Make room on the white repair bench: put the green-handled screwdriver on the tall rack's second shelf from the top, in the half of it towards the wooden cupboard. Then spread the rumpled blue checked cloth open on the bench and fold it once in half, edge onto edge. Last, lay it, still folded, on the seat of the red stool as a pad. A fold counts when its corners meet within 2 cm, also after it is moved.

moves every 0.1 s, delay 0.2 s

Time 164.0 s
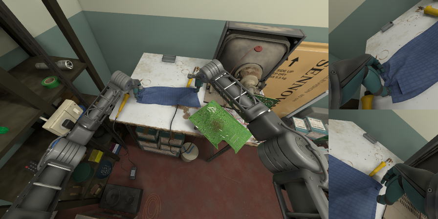C555 R550625378501600500518500598037t515521624i521572625m504573625r488573622e581581270 L458640379500600500491500400047t516482624i521421625m504417625r487418622e409611279 E508555

Lt500501500m500504500r500506500
Li500502500m500503500r500505500
hold
Lm500502501
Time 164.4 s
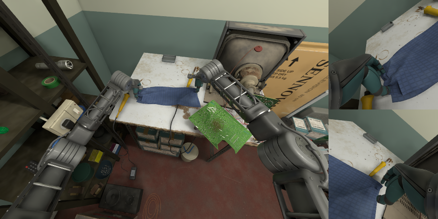C555 R550625378501600500518500598037t515521624i521572625m504573625r488573622e581581270 L458640379500600500491500400041t515481624i521425625m504424625r487428622e409611279 E508555

Lr500502500
Lt500502500i500498500m500499500r500498500
L500499501t500509501i500490501m500490501r500488501
Lt500517500i500482500m500482500r500480501
Lt500517500i500482500m500482500r500483501
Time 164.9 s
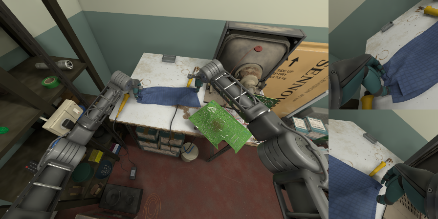C555 R550625378501600500518500598037t515521624i521572625m504573625r488573622e581581270 L458640379500600500491500400042t515483624i521425625m504425625r487430622e410611279 E508555

Li500489499r500485499
hold
Lr500495499
hold
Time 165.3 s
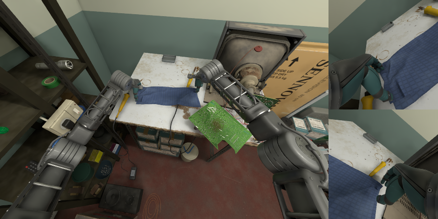C555 R550625378501600500518500598037t515521624i521572625m504573625r488573622e581581270 L458639379500600500491500400078t515500624i521406625m504406625r487408622e410611279 E508555

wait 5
L500497500
L500493500
L500491500
L499492500500501499500t500494500i500506500m500505500r500505500
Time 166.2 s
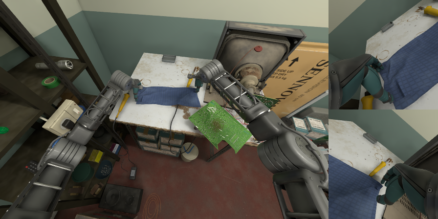C555 R550625378501600500518500598037t515521624i521572625m504573625r488573622e581581270 L458639379500600500491500400080t515501624i521406625m504406625r487405622e410611279 E508555

L497496499501503494500
L495500498501505488500i500506500m500505500r500505500
L493504497501506484500t500495500i500504500m500505500r500505500
L494503497501507484500t500488500i500507500
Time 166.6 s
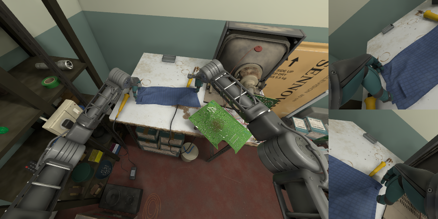C555 R550625378501600500518500598037t515521624i521572625m504573625r488573622e581581270 L458636379505600500488501401070t515496624i521411625m504410625r487409622e407612278 E508555

L496501499t500497500i500502500
L499500500500502496500t500485499i500508500m500505499
L501500500500500499500t500504500i500498500m500501500
Lm500499500
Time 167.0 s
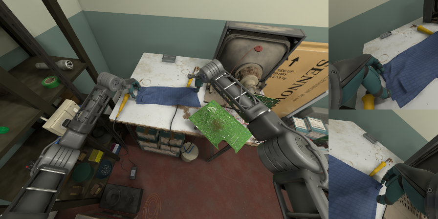C555 R550625378501600500518500598037t515521624i521572625m504573625r488573622e581581270 L457637378522597500481504402058t515489624i521416625m504414625r487414622e404614275 E508555

hold
hold
hold
hold
